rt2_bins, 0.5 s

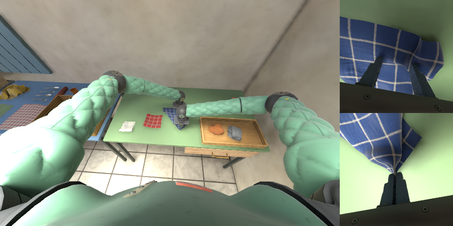R 620 -89 847, 0 -1 -100, -6 -100 1, 2. L 802 -83 814, -1 -1 -100, -6 -100 1, 52. Base. Head 0 52. Camera 142 -3 1666, 61 0 -79, 0 -100 0

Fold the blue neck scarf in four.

0 129 128 128 128 128 128 255 129 128 137 128 127 128 128 128 128 128 128 128
